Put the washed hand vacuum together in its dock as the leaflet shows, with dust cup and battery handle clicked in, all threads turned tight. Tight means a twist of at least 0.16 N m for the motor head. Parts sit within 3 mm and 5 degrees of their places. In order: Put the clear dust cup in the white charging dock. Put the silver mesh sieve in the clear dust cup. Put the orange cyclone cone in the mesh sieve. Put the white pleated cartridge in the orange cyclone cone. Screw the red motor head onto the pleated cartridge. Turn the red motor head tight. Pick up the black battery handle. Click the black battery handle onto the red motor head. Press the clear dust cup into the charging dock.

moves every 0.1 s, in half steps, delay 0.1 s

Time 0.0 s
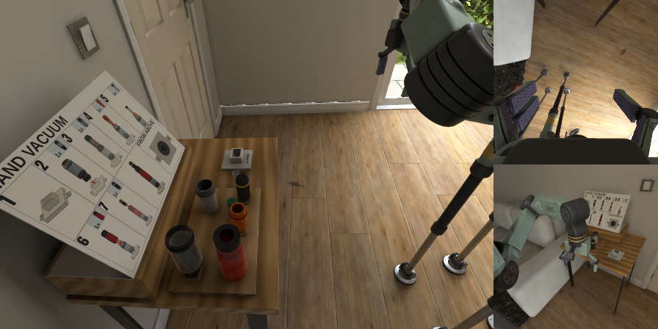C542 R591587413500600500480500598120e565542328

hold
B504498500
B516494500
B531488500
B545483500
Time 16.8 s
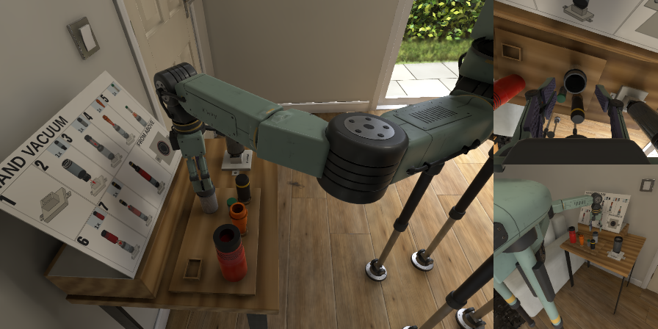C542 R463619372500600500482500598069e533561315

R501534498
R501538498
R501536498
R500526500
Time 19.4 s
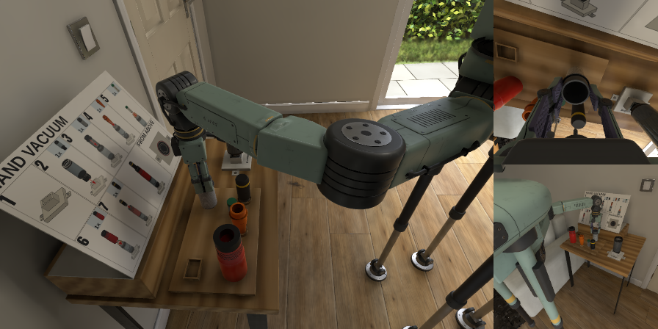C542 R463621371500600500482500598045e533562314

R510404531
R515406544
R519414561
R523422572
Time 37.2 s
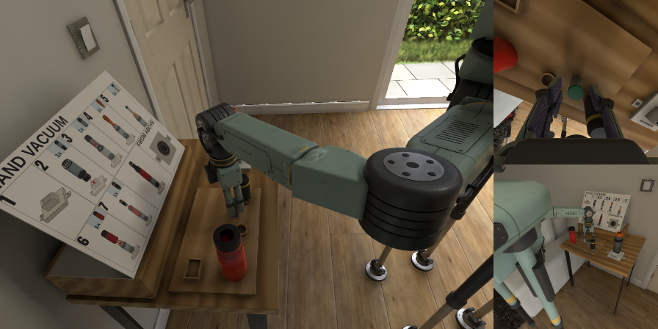C542 R480638364500600499461501592049e543565301

hold
hold
hold
hold
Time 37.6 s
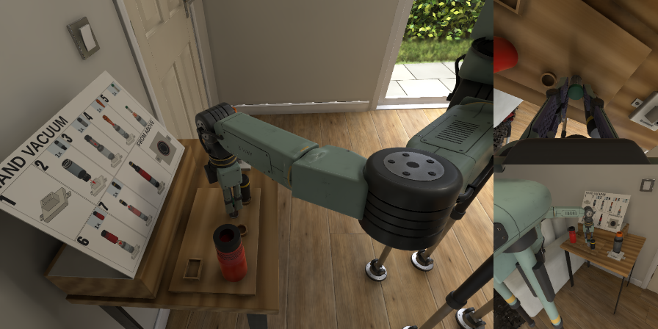C542 R480638364500600499461501592025e543565301

hold
R500500500500500500496
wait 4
R500490500
R500478500
R500462500
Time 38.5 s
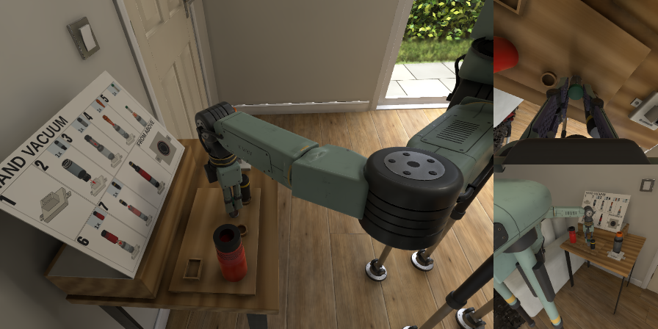C542 R480636364500600499461501592025e543565301

R502448501
R500424500
R499404502
R500394511
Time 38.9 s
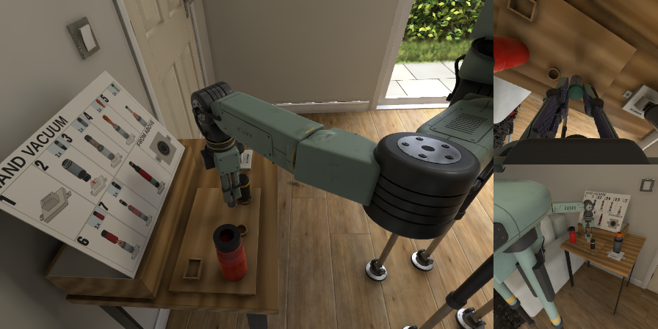C542 R480624364500600499461500592025e544559301

R500394524
R500398539
R500406553
R499414570
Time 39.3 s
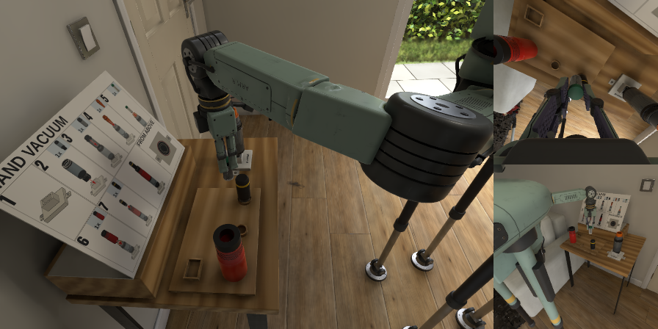C542 R480602370500600499461500592025e544549305

R500426583
R500440592
R501452597
R499462605
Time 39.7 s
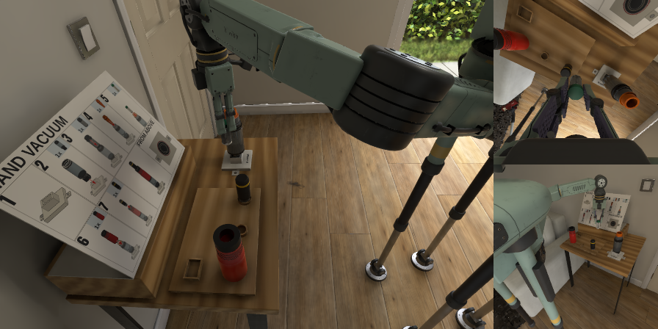C542 R480587387500600499461501592025e538541317

R498472607
R499482609
R501492606
R501504595
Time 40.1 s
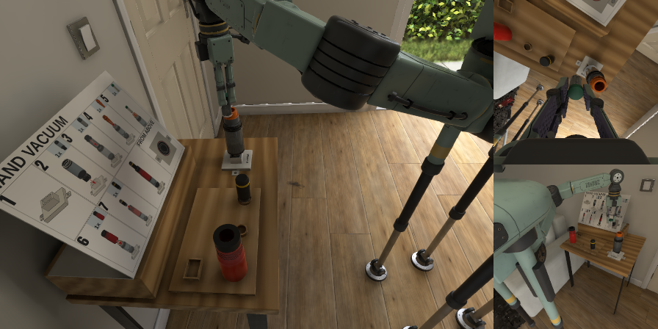C542 R480582410501600499461501592025e531538335

R500512572
R498516548
R499516526
R500512511
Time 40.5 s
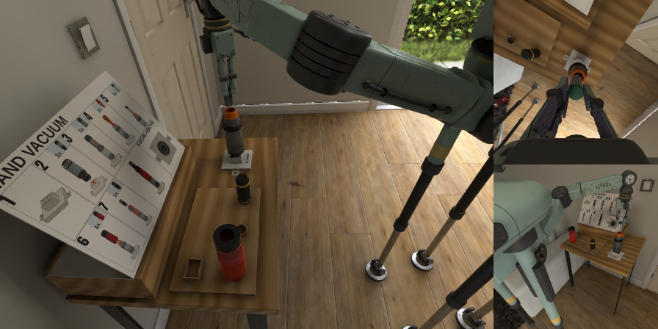C542 R480584423500600499461501592025e528539348

hold
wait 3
R500504500
R500508500
R500510500
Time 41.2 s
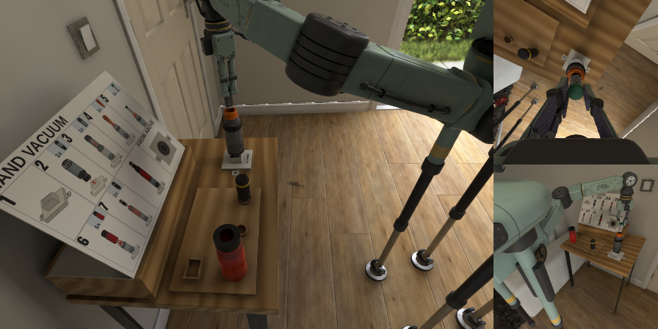C542 R481586424500600499461501592025e527540349

R500510500
R500514500
R498520499
R498524499
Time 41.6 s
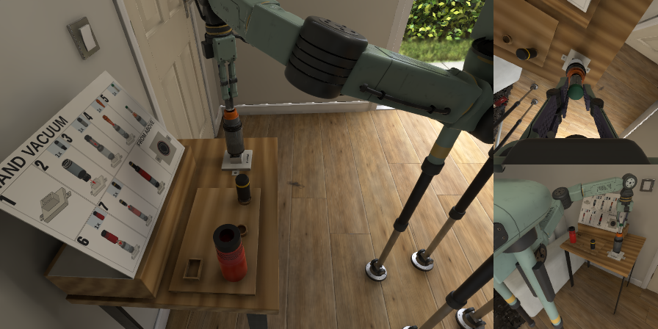C542 R481588424500600499461501592025e527541348

R500528500
R500532500
R500532500
R500526500
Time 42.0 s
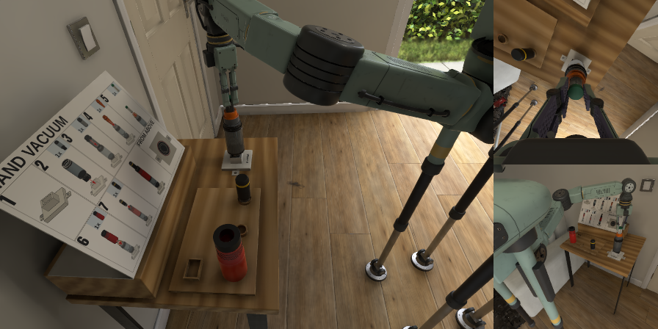C542 R480594424500600499461501592025e526544347

R501518498
R500512500e501498498
R500510500
hold
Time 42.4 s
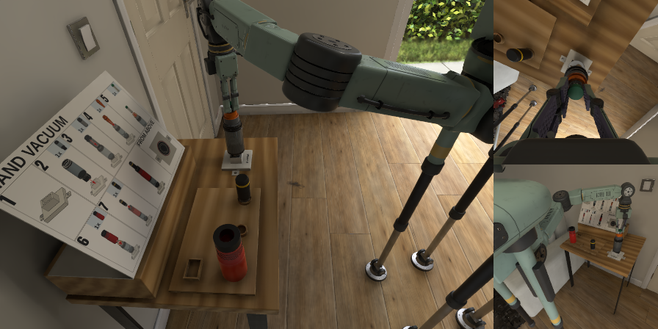C542 R480598424500600499460501592025e526545346

hold
R500504500501500498523
hold
R500502500500500500500
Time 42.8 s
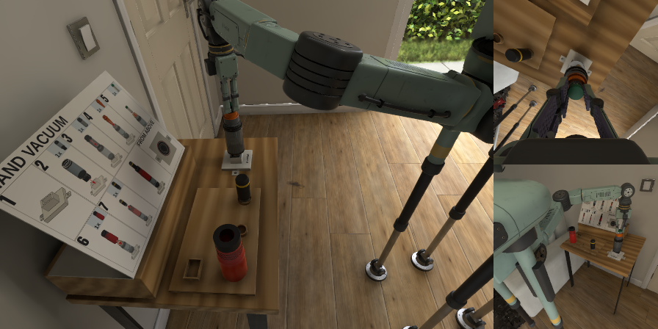C542 R480599424500600500461500592026e526545346

hold
hold
hold
R500494500
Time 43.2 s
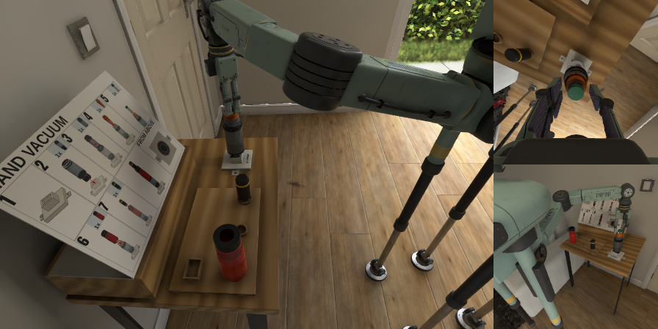C542 R480599424500600500461500592048e526545346

R500482500
R500468496
R501454487500498500500
R501454463500490500530
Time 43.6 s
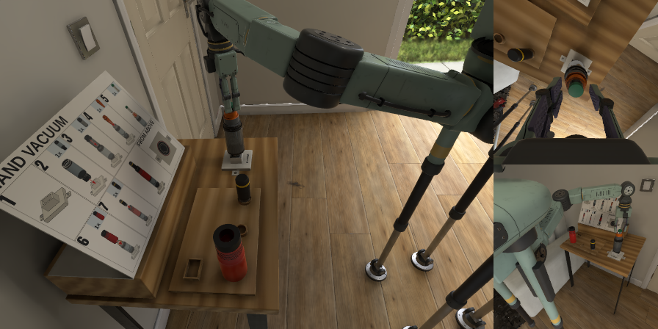C542 R480594423500600500461500592048e527542346

R501464430500478500500
R501480400500462500500
R502494383500444500500
R503504376500432500500e535508402
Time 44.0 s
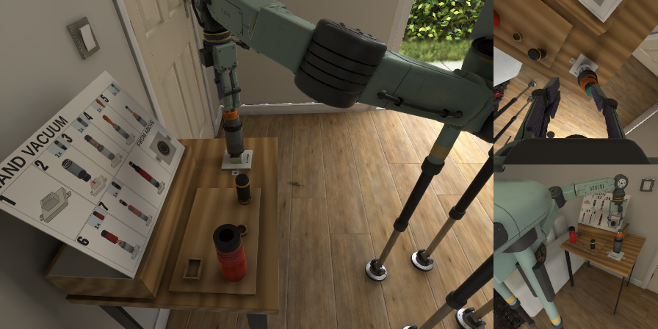C542 R481588408500600500443500582064e532538331

R504512375501424498500e539516403
R503520376501424498500
R503522376500424500500
R504524375498424499500
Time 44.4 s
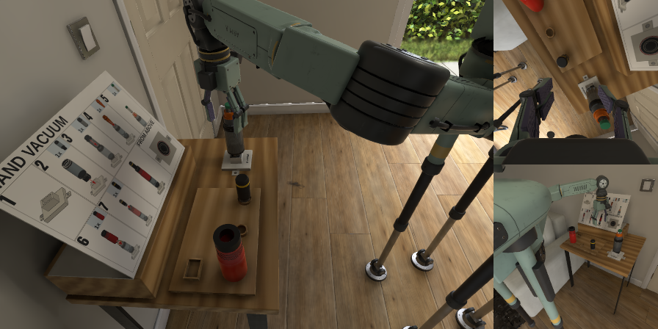C542 R481591382500600500409500541078e542540312

R502526378498424499500e550522428
R501532376498422499500e549532430
R502534378500424500500
R504534379500428500500
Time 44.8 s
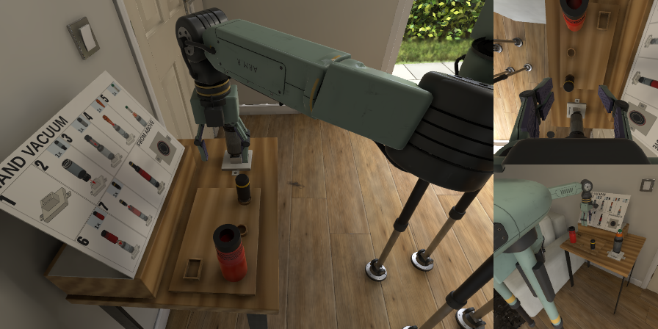C542 R482596359500600500400500494078e550543301

R504534379500432500500
R502534389498446499500
R500534406498464499500
R502528433500482500500
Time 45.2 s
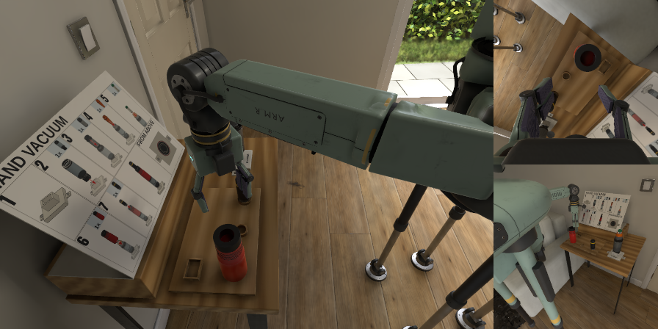C542 R482603335500600500414500449078e561546290

R502520457
R501512478
hold
hold
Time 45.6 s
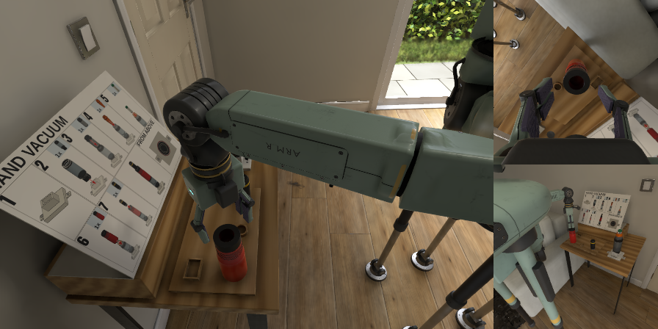C542 R482607324500600501419500442078e565548287

R500500500
hold
R500504500
R499510502
R499524502498500499500
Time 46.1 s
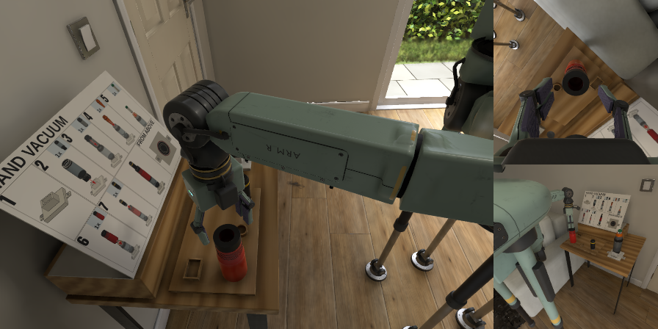C542 R482608324500600500418500442078e565548287

R499538502
R499546502
R500542500
R500534500
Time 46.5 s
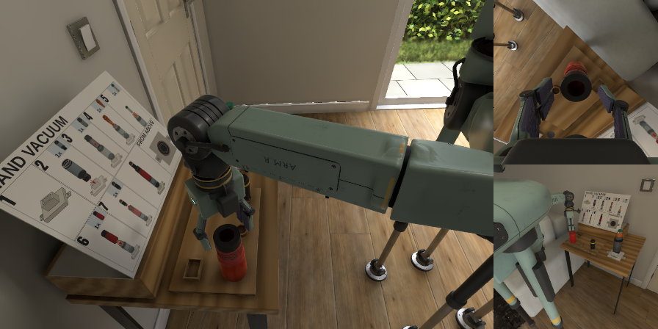C542 R482615325500600499418500442078e564551287

R500524500
R500516500
hold
hold
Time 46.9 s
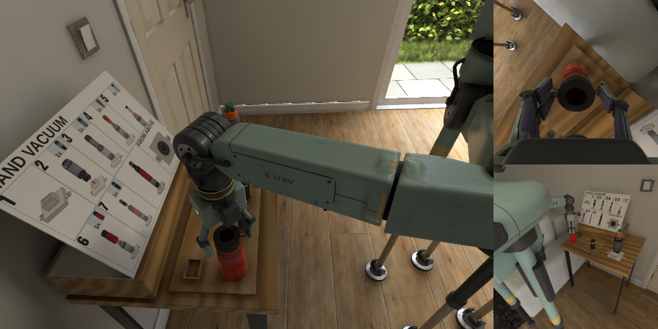C542 R482620325500600499418500442078e563554286

R500500500500500500473
hold
R500500500
hold
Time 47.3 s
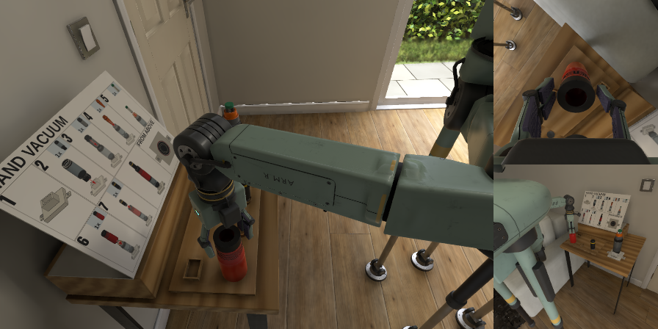C542 R482620325500600499418500442070e563554286

hold
hold
hold
hold
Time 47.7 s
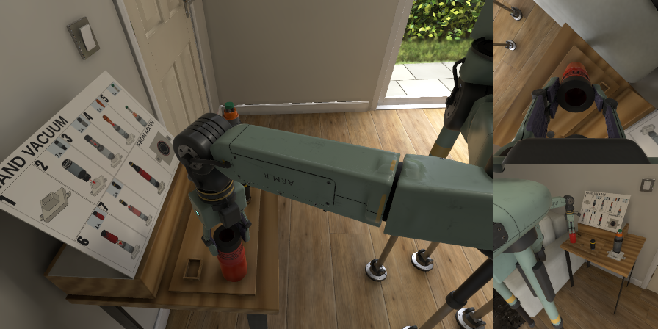C542 R482620325500600499418500442056e563554286

R500500500500500500494
hold
hold
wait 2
R500490500
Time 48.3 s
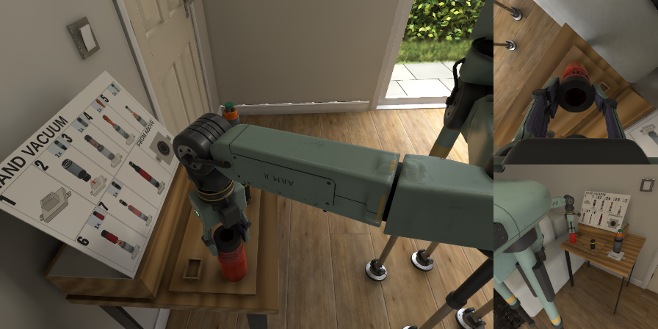C542 R482620324500600499418500442056e563554286

R500476500
R499458502
R500442504500496500500
R501420518500490500500
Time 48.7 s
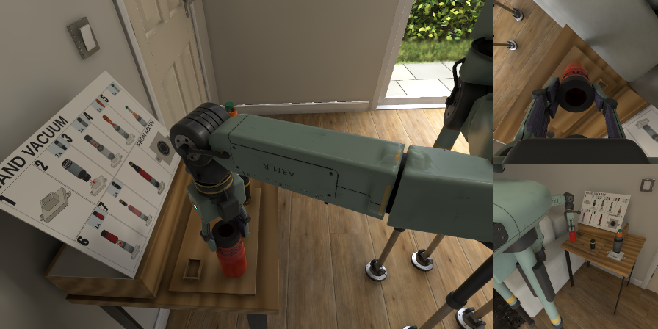C542 R482613325500600500419500442056e564551287

R499406532500482500500
R499408546500472500500
R500418555500464500500
R498432558498462499500e477478527
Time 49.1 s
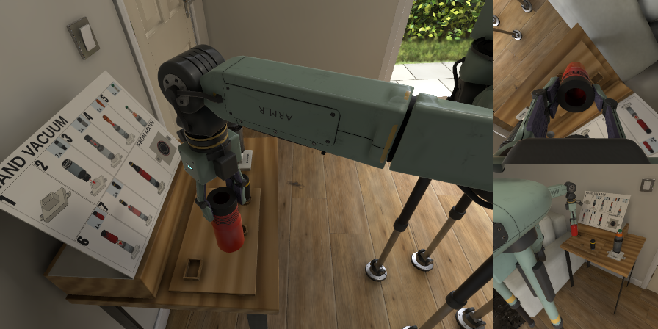C542 R482597332500600500429500430056e563543291

R497440560500462500500e473488527
R499448561500462500500e476480529
R499448565500460500500e477470536
R500452568500460500500e472484533
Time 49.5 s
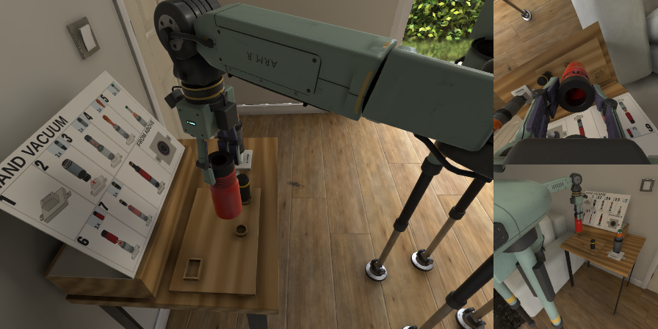C542 R482585344501600499451500413056e558538297

R499456572500460500500e469492534
R498460569500462500500
R499460572500462500500
R500464572500460500500e470488542
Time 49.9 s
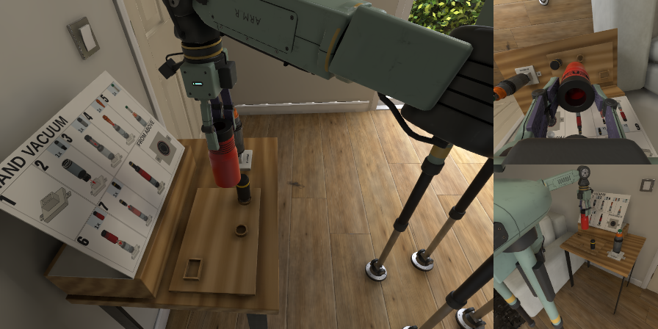C542 R481576359501600499477500403056e552534304

R500464574499460502500e467496544
R498468574499460502500
R499468576500460500500e471490550
R500470579502460501500e466498552
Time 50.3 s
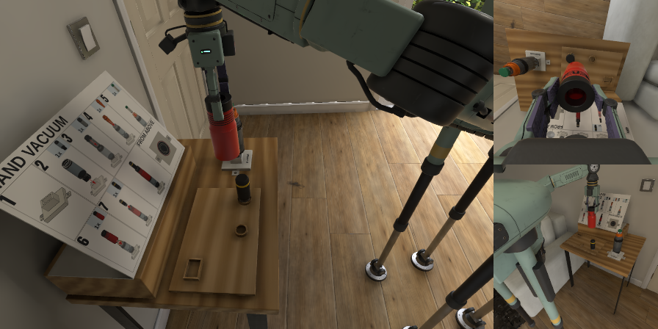C542 R481569374501600499506499400056e546531314

R499476576502462501500e470496552
R498476578500460500500
R499474581500460500500
R498478582500460500500e476496564
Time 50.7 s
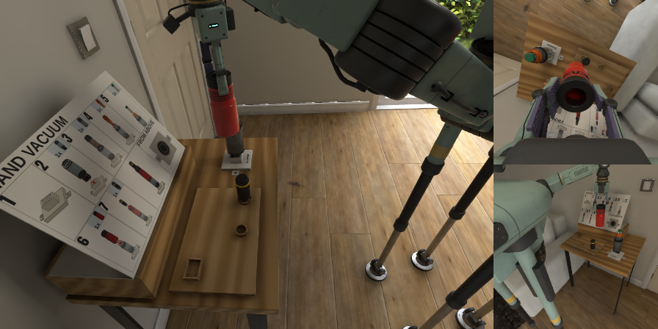C542 R481564391501600500534499406056e540530326

R499482581501462503500e471506564
R499486590500464500500
R499486600500464500500
R499494596499474502500
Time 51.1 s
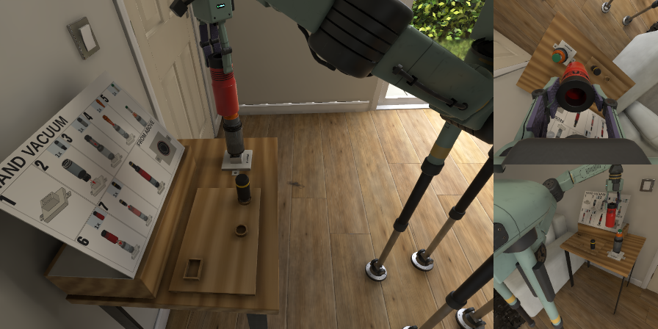C542 R481560409502600500558499418056e535529340

R499504581501484503500
R499514552
R499518530
R500512511
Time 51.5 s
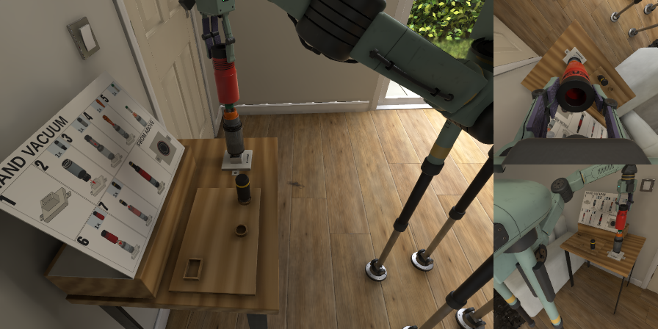C542 R481562423501600500566499425056e532529355

R501504503500500500500
hold
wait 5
R502502501
R502508501
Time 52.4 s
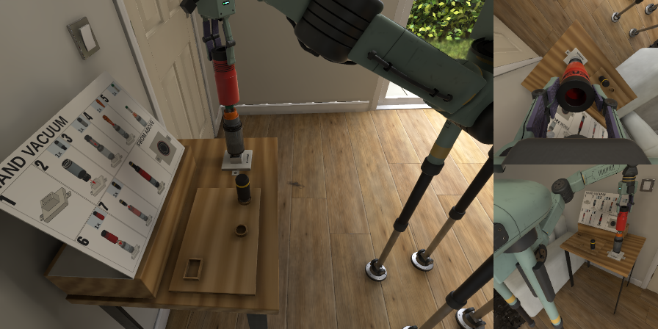C542 R481563424501600500566500425056e532530355

R502512501
R502514501
R500522500
R500534500
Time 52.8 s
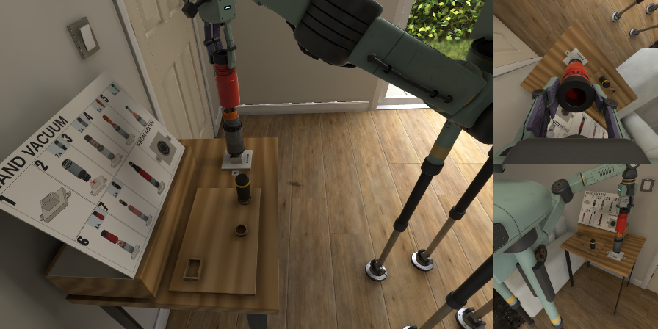C542 R481566424501600500566500425056e531530354

R500548500
R500554500500498500500
R500548500500492500500
R500536500500486500500
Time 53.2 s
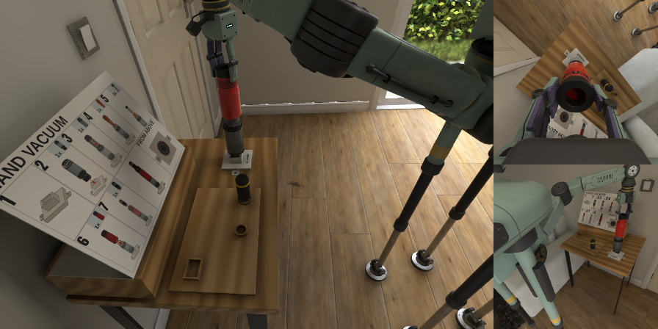C542 R481576424501600500567500426056e530534351

R501520498500476500500
R500510500500468500500
R500506500500462500500
R500506500500462500500
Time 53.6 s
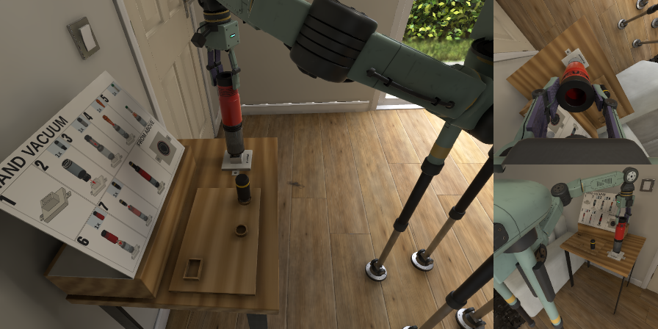C542 R481581424501600500579499439056e529535350

R500506500500464500500e496510494
R502504501500470500500e489522495
R500504500500476500500
R500506500500484500500
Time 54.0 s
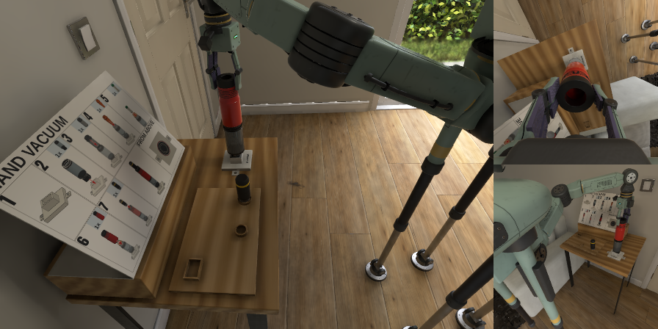C542 R481582424500600500592500460056e528537349

R500508500500490500500
R500512500
hold
R499512497
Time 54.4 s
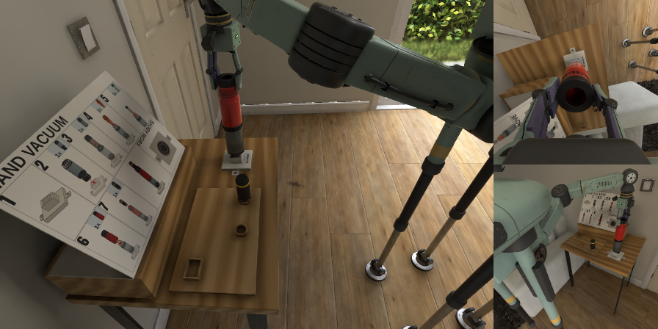C542 R481582425500600501594500466056e528537349

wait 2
R499512497499528497500
R499512497499558497500
R499512497500582500500
R502502501500598500500
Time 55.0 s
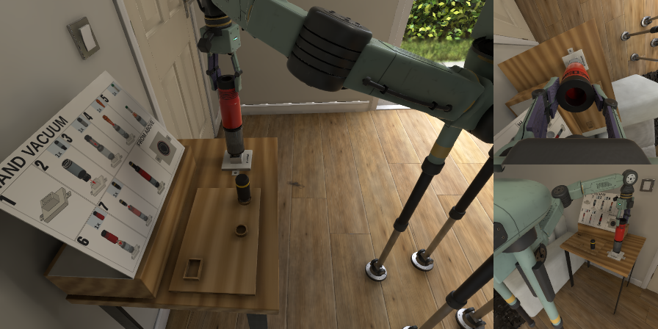C542 R481583424501600500586500449056e528539349

R501502503500608500500
R499502502500610500500
R502502501500608500500
R502502501500608500500
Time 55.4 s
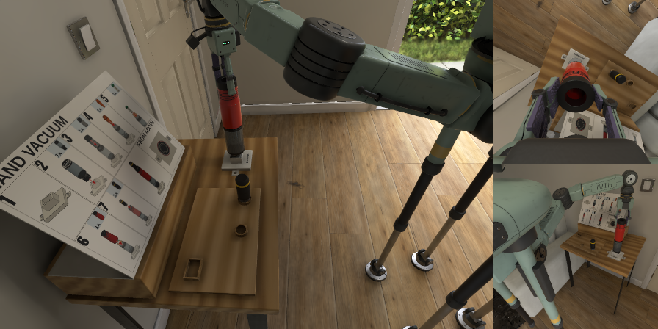C542 R481583424500600500530500405056e526542349

R500502500501608498500
R500502500501610498500
R499502502500606500500
R499502502500610500500
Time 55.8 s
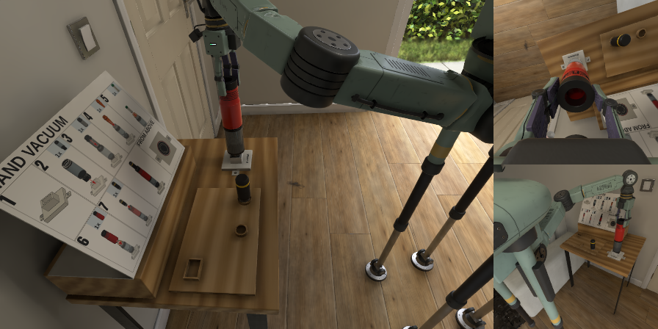C542 R481584424500600499446500416056e525546349

R500502500500608500500
R500502500501608498500
R500502500501606498500e502500496
R500502500501608498500
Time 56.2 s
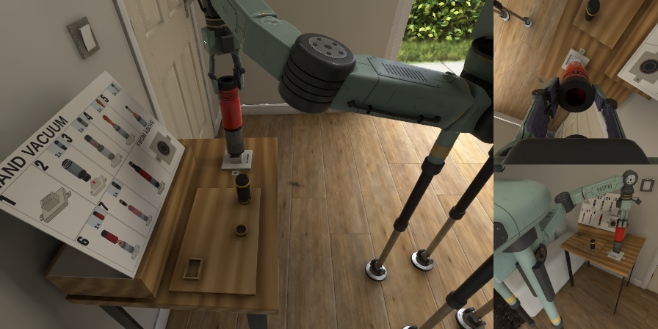C542 R481584424500600499405499468056e524548349

R500502500501608498500
R500502500501608498500
R500502500501608498500e501498498
R500502500500608500500e504488495
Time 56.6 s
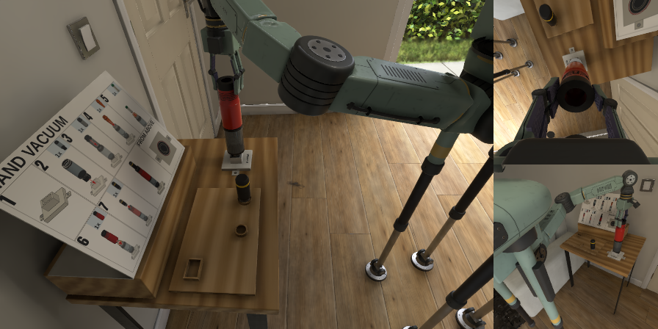C542 R481584424499600500410500543056e524548349

R500502500500606500500
R500502500500608500500
R499502502500608500500
R499502502500608500500e503494499
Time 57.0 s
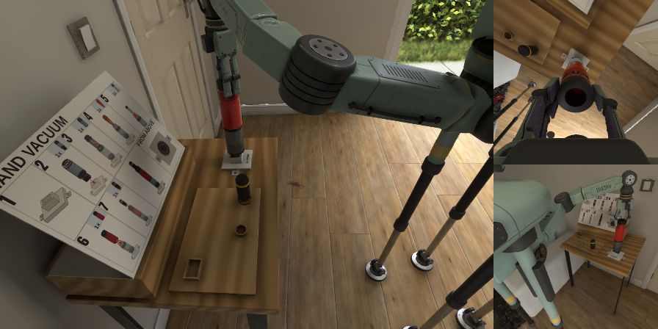C542 R481584424499600500466500594056e524548349

R500502500500608500500
R500502500500608500500
R500502500500592500500
R499502502500572500500
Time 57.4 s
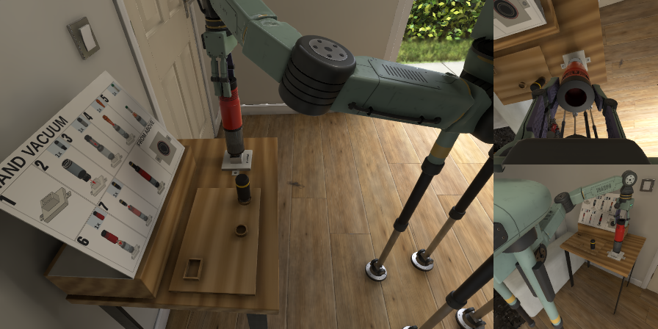C542 R481584424500600500541500591056e524548349

R500502500500542500500
hold
R500502500
hold
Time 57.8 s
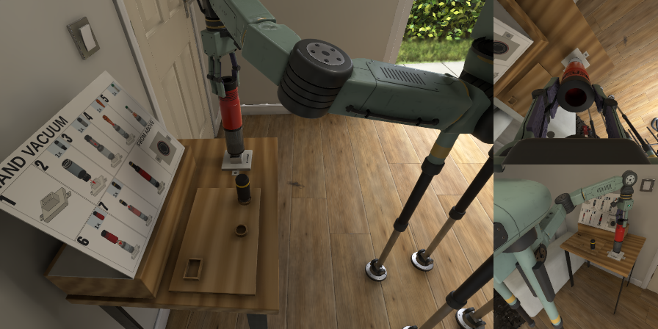C542 R481584424500600500569500572056e524549349

R500504500500500500510
hold
hold
hold
